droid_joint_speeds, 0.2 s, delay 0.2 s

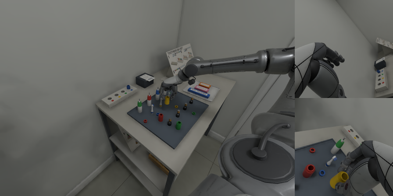R joints 68 104 -78 121 108 -37 -14, 533 -441 130, -1 0 -100, 77 64 0, 19, tips 16 32 134, 26 67 135, 7 69 135, -11 45 62. L joints 42 31 23 133 79 -93 4, 561 224 370, 42 -51 -75, -44 61 -66, 104, tips 9 10 133, 25 -112 135, 6 -113 135, -11 -113 131. Torso joints 677. Base. Head -32 37. Camera 128 -47 550, 67 -42 -61, -53 -85 0

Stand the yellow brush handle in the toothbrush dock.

[0.16, -0.56, 0.05, -0.42, -0.14, -0.16, 0.22, 0.96, 0.000, 0.000, 0.000, 0.000, 0.000, 0.000, 0.000, 0.000, 0.000, 0.000, 0.007, -0.001, 0.00, 0.00, 0.00, 0.01, 0.00, 0.00, 0.00, 0.00, 0.000, 0.000, 0.000, 0.000, 0.000, 0.000, 0.000, 0.000, 0.000, 0.000, 0.000, 0.000, 0.002, 0.000, 0.000, 0.00, 0.00, 0.00]
